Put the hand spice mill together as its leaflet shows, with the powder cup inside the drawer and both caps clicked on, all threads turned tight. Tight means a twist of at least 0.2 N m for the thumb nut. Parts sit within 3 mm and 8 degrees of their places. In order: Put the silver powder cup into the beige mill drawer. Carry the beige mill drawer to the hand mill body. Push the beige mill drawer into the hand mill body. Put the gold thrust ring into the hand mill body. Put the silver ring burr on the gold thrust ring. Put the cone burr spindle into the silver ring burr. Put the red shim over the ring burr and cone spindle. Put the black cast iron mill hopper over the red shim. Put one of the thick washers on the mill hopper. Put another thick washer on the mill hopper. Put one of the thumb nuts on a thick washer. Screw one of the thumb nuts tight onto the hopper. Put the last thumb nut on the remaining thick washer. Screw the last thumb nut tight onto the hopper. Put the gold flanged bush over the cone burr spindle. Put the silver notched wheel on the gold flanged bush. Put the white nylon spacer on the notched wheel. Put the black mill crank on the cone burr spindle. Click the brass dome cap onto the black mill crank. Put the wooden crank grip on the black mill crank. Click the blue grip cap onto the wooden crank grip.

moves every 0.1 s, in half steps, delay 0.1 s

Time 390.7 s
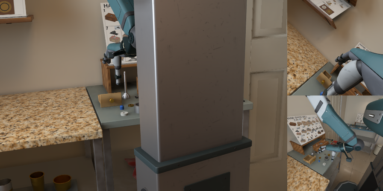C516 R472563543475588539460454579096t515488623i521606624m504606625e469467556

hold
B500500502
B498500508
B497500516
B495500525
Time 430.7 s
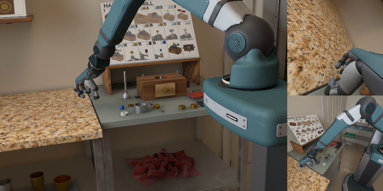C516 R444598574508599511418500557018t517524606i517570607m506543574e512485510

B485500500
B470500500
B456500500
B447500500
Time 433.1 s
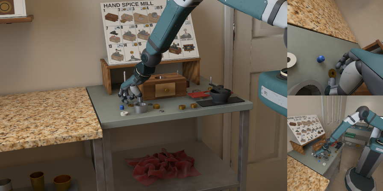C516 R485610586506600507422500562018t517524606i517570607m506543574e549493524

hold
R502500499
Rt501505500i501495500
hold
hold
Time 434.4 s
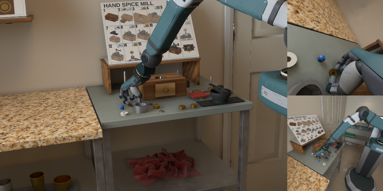C516 R485610586506600507422500562009t517529606i518562607m506543573e549493524

R500506500500500500500i500496499m500500497
Rm500500497
Rm500500497
Rm500500497
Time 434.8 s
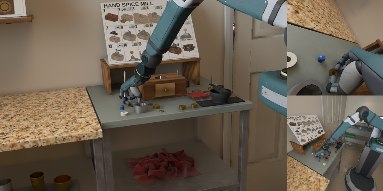C516 R485610586506600507422500562008t517529607i518562608m506544570e549493524

R500506500
Rm500501498
R500504500
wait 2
R510480508500502500500
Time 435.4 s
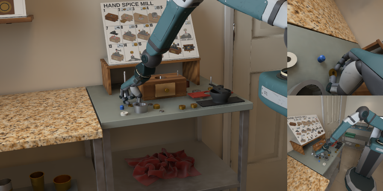C516 R485610586506600507422500562009t517530607i518562608m506544566e549493524

R523452518500504500500
R539426531500508500500
R549416539500512500500t501503498m500500498
R557414546500512500500
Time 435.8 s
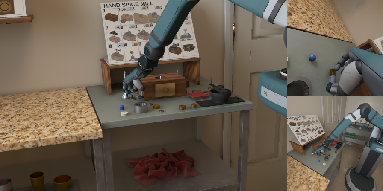C516 R489601590506600507424500565008t517530607i518562608m506544566e553487524

R559422549499512498500
R559448563499514498500
R561478580500516500500
R563498586500516500500
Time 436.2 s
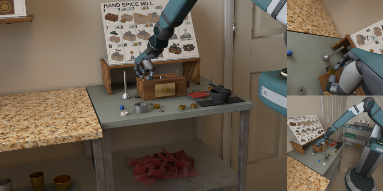C516 R502585602507600506432500573008t518530607i518562608m506544564e563479525

R560498582500516500500
R549494563500512500500
R537492545500508500500
R526498530500506500500
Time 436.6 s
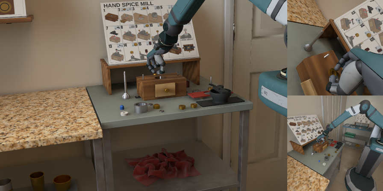C516 R513584617507600505439500580008t518530607i518562608m506544564e567483531

R518504522
R511506512502502499500
hold
Ri501495497
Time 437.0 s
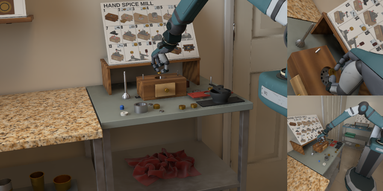C516 R516585621508600505441500581008t518530607i518562608m506544564e568484532

hold
R500502500
R502512503
R503520505500502500500
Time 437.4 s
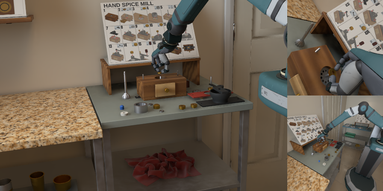C516 R517585621508600505441500581008t518530607i518562608m506544564e568485533

R502520503
R501512502
hold
R502502499
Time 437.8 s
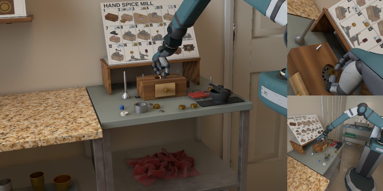C516 R517589622508600505442500581008t518530607i518562608m506544564e568487534

R500504500
R499504498
R500504497
hold
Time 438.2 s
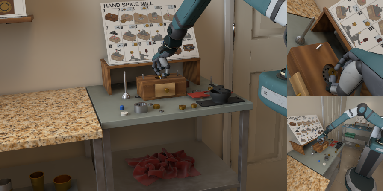C516 R517589622508600505442500581008t518530607i518562608m506544564e568487534

R500504500
R500506500t499502499
R500506500
hold
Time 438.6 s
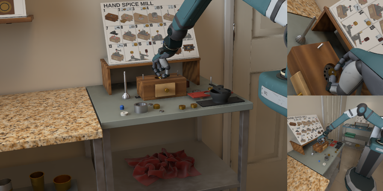C516 R517590622508600505442500581008t518530607i518562608m506544564e568487534

hold
hold
Rt500501499i501498499
Rt500500499i500499500
Rt500498500i500502500
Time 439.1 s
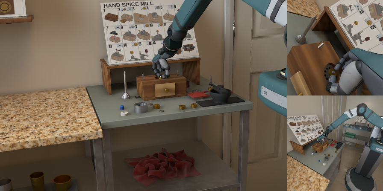C516 R517591622508600505442500581008t518530607i518562608m506544564e568487534

Rt500495501i499504500
Rt499493502i499508500m500499503
Rt499495501m500499506
Rt499498499m500499507
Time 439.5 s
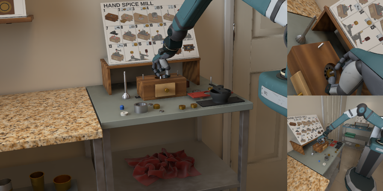C516 R517591622508600505442500581017t517524608i517568608m506544566e568487534

Rm500500506
Rm500500504
hold
hold
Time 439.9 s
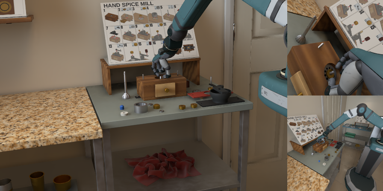C516 R517591622508600505442500581018t517523607i517570608m506543573e568487534

R500486500m500500501
R500474500
R500468500
R500470500
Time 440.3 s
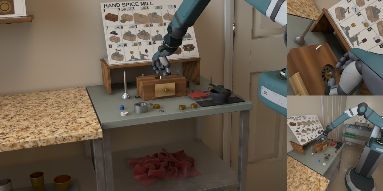C516 R517586622508600505442500581018t517523607i517570608m506543574e568485533

R500480500
R500492500
hold
hold
